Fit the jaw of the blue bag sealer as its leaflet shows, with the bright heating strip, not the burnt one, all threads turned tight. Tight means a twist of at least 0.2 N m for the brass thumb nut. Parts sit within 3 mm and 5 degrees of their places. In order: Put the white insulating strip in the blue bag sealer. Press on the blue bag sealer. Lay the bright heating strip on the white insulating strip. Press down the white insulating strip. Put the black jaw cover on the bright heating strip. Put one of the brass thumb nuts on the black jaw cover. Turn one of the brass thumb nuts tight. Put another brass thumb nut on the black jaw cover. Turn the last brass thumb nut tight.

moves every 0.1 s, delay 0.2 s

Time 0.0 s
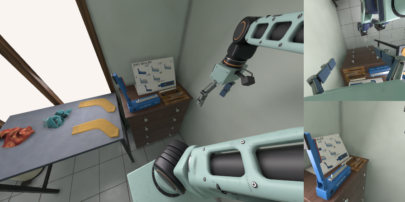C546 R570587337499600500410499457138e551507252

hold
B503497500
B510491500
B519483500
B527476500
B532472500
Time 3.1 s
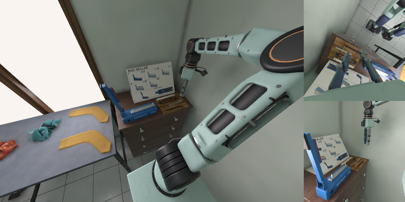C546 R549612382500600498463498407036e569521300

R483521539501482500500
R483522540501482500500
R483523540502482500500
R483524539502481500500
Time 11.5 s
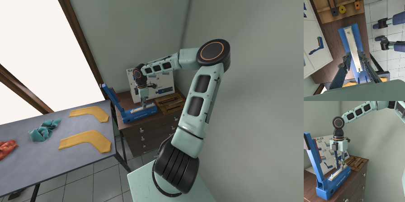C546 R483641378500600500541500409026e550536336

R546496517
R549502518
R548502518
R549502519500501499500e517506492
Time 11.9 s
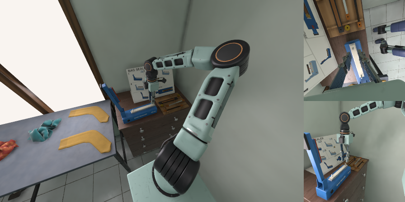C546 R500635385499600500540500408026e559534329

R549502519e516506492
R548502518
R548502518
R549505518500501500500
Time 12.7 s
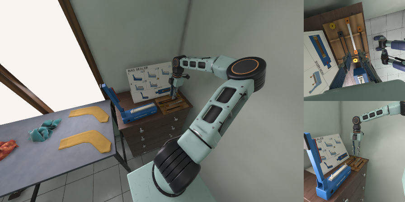C546 R542639402499600500538500408026e575544324

R505522502
R500512500
R499506499
hold
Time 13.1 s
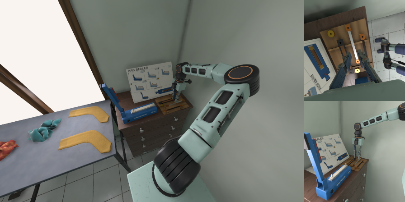C546 R547651404500600500538500407026e578552326

hold
hold
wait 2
R500508501501501498500
R499516501501501496500
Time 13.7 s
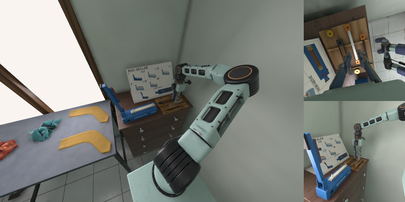C546 R547652404500600500538500407026e578552327

R499520500501500495500
R500518500502500495500
R500515500
R499512500
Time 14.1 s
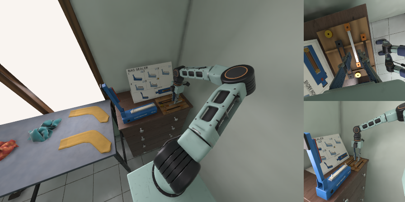C546 R547658404505600502537500407026e577553329

R500508499
hold
R500500500
hold
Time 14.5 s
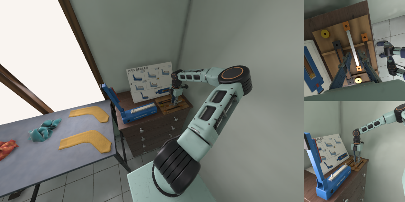C546 R547663404507600503537500407026e576555330

R500500500500500500474
hold
hold
hold
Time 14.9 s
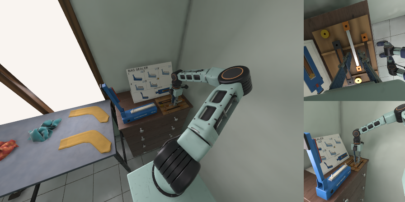C546 R547663404507600503537500407022e576555330

hold
hold
R500498500
R500488500
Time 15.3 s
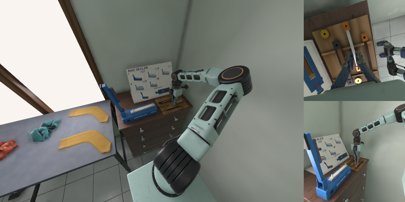C546 R547663404507600503537500407009e576555330

R500474500
R499459499
R496451498499499501500
R486452494e492474488
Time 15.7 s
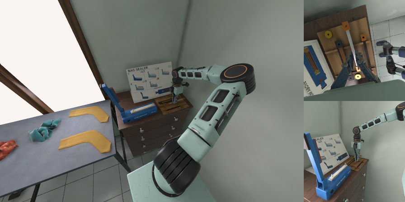C546 R547655404507600503537500407009e576552329

R474459488499499502500e488474490
R460476482e487479494
R453492479499499501500
R450500478499499502500
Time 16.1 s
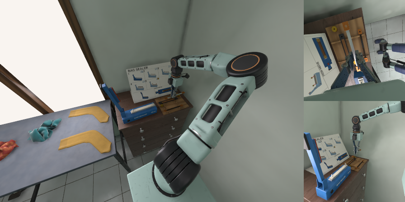C546 R539636400505600503538501407009e573541323

R449502477
R450502477499500502500
R450502477499499502500
R450503476499499502500
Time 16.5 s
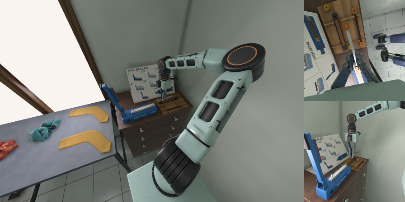C546 R517636390504600502539500408009e567535324

R449503476499499502500
R451502477
R454502479499500502500
R463502483
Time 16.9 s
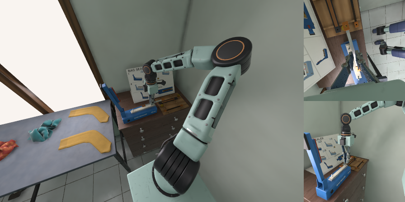C546 R495637379502600501540500408009e559532328

R475501488
R487501494499499501500
R494500498
R498500500500500501500
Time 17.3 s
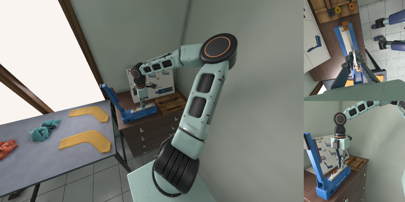C546 R481637372501600500540500408009e550531332

hold
hold
hold
hold
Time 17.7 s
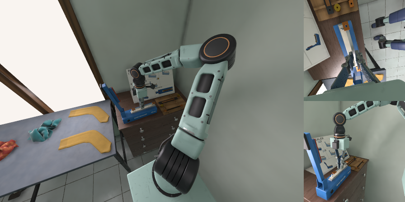C546 R480638372500600500540500408009e550532332

R498502506
R495505512
R495507511
R497506507
R499505503
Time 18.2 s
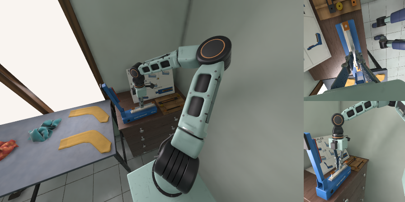C546 R479639375500600500540500408009e549533334

R500506501
R500508500
R500509500
R500510500
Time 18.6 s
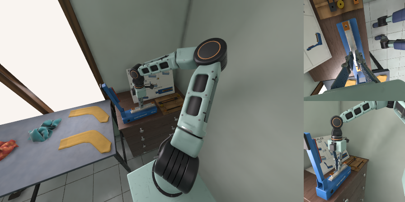C546 R478642376500600500540500408009e548535336

R500510500
R500506500
hold
hold
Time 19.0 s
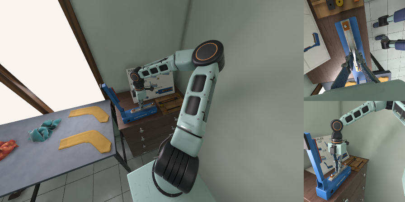C546 R478646376500600500540500408009e548537338

R500501500500500500510
hold
hold
hold
hold
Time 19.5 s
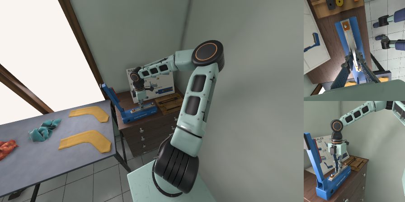C546 R478646376500600500540500408014e547537338

hold
R500491500500500500521
R502480501
R512474507
R524476515e513491487
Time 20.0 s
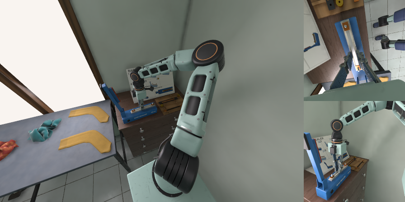C546 R478644376500600500540500409020e548536337

R536486522
R541497525500501500500
R543502526
R543502527500501499500
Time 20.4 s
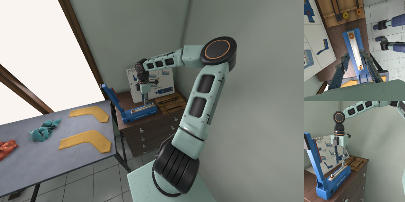C546 R488635382500600500540501409040e553534333

R543502527
R543502526
R543502525500501500500
R543502526
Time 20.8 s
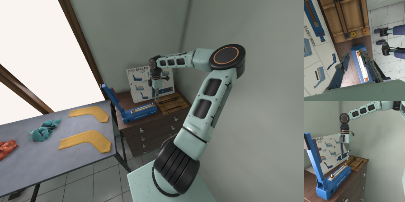C546 R506636394500600500539500408040e562539331

R542506526
R539511524501501499500
R532521520
R523530515
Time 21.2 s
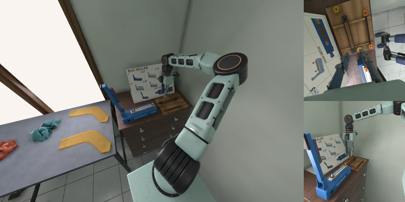C546 R525638406499600499538500408040e567545332

R512528508
R503520502
R500511500
R500505500
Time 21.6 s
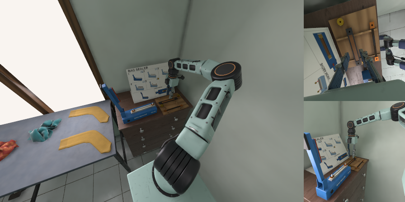C546 R535648412499600500538500407040e570554335

R500501500500501500500
hold
hold
hold
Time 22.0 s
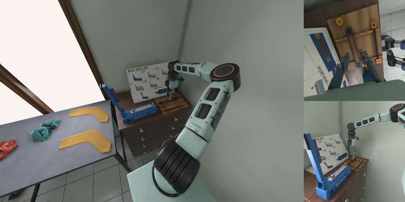C546 R535651412500600500537500407040e570555336

hold
R500508500
R500515500
R499518500
R499517500
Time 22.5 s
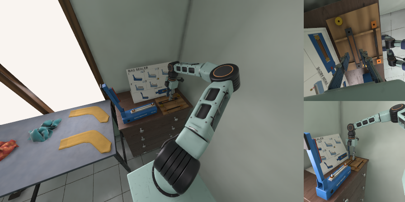C546 R535654412500600500537500407040e570556336

R500515500
R500512500
R500507500
hold
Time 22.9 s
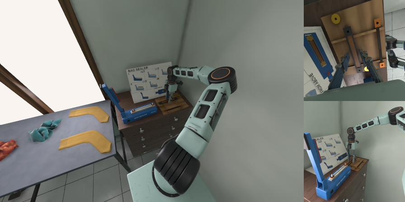C546 R535660412500600500537500407040e571559338

hold
R500500500500500500479
hold
hold
hold
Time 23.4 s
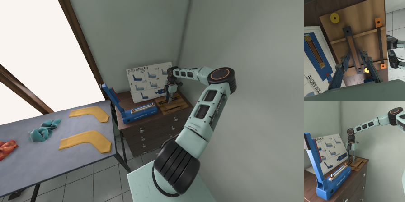C546 R535662412500600500537500407037e571560338

hold
hold
R500498500
R500489500500500500490
R500477500
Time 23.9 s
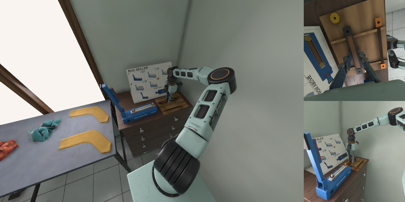C546 R535662412500600500537500407025e571560338

R500465499e496480493
R498455498
R490454492
R482461485499499500500
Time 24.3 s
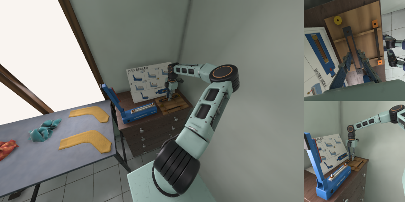C546 R535653412500600500537500407025e570555336

R471474478
R463487473
R460498470500499500500
R461502470
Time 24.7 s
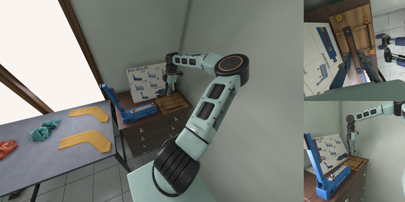C546 R528636406500600500538500407025e568544331

R460503469
R460502469499499501500
R460502469
R460503470
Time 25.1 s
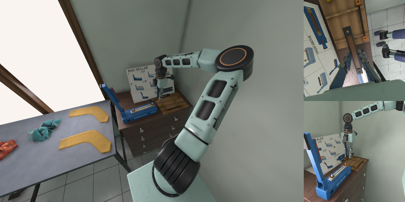C546 R510636392500600501538501408025e564537328

R461503471e481489502
R465502473500499500500
R474501480
R483501487499499501500
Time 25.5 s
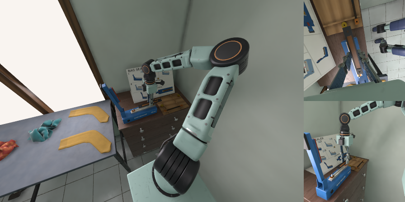C546 R493637379500600500539500408025e557532329

R491501494
R496500497
hold
R500500500
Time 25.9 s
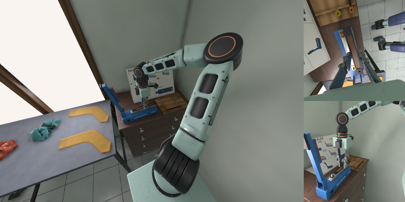C546 R485637372500600500540500409025e552530330

hold
hold
hold
R496501507
R493503514
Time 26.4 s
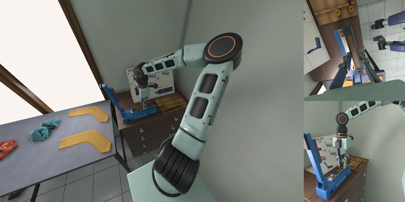C546 R485637372500600500540500409025e552530330

R493504515
R496505510
R498505505
R499507502
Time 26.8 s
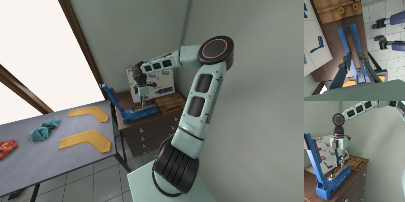C546 R482638377500600499540499409025e550533333

R500508500
R500509500
R500510500
R500510500
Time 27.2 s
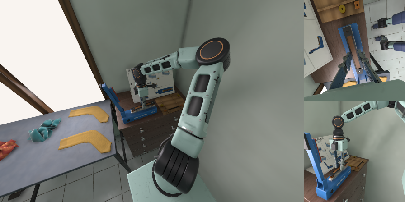C546 R482642378500600500540500409025e549535335

R500506500
hold
hold
R500500500500500500510
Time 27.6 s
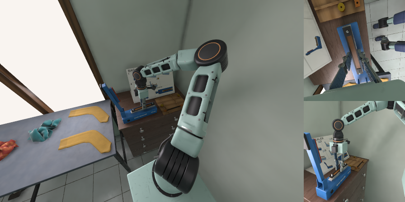C546 R482645378500600500540500409025e549536337

hold
hold
hold
hold
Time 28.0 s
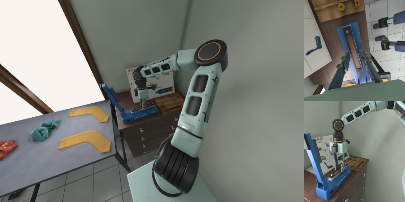C546 R482645378500600500541500409035e549536337

hold
R500488500500500500503
R504476502
R519476509500498500500
R535483516500495500500
R546493522500494500500
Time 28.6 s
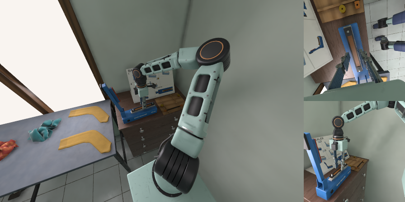C546 R482640378500600500540500409038e550534335

R548500523500494500500
R549505524500495499500
R548508523500495499500
R543519520500495499500
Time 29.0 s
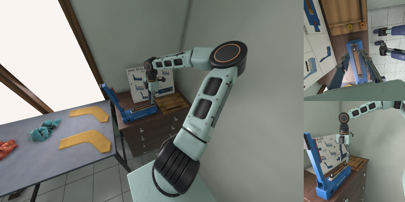C546 R500635387499600500548500412038e561536330

R533529516500495500500
R519530509500496500500
R507524503501497499500
R500514501501498499500
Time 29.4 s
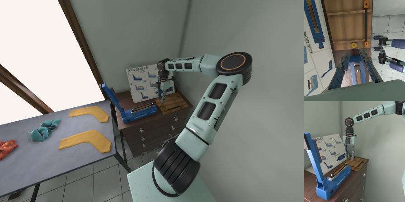C546 R518643396499600499555500416038e569544330

R499506500
R501502500
hold
hold
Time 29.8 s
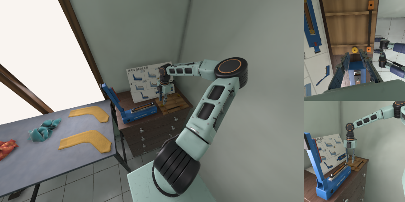C546 R520650397500600500557500418038e570548332

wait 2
R500508500
R500515500
R500518499
R501516499500501500500
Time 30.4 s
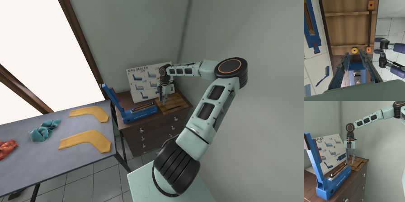C546 R520652397500600500557500418038e570549333

R500515500
R499512501
R500507500
hold
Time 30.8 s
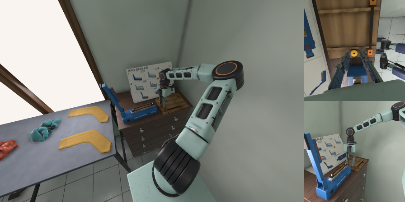C546 R520659397500600499556500417038e570552335

hold
R500500500500500500480
hold
hold
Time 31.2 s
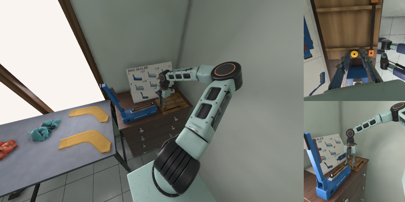C546 R520661397500600500556500417038e570553335

R500500500
hold
hold
R500494500500499500500
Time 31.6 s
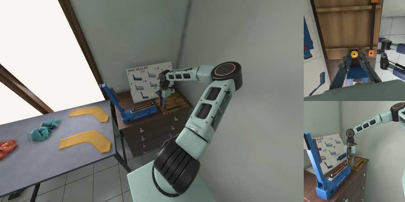C546 R520661397500600500556500417025e570553335

R500483500500498500490e498488495
R500470500500494500500
R499458500500489500500
R495453497500485500500
